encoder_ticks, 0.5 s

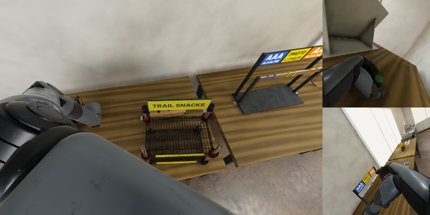R joints -14 37 47 131 80 -66 58, 470 -436 522, 53 76 -37, 82 -57 1, 96, tips 17 -13 122, 29 106 123, 6 107 125, -18 107 121. L joints 22 60 -99 57 55 -71 -123, 196 721 23, 4 85 -53, 100 -4 2, 46, tips 17 -15 123, 26 -78 125, 6 -78 124, -13 -40 67. Torso joints 890. Base. Camera 111 32 780, 47 25 -85, 47 -88 0
1890,2466,2579,3533,2954,1295,2703,96,17,-13,122,29,106,123,6,107,125,-18,107,121,2302,2729,918,2692,2675,1241,646,46,17,-15,123,26,-78,125,6,-78,124,-13,-40,67,890,0,0,2048

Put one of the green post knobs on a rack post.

1890,2466,2579,3533,2954,1295,2703,96,17,-13,122,29,106,124,6,106,125,-18,106,122,2302,2730,918,2693,2674,1241,646,29,17,-23,123,25,-67,124,6,-70,124,-13,-40,66,890,0,0,2048
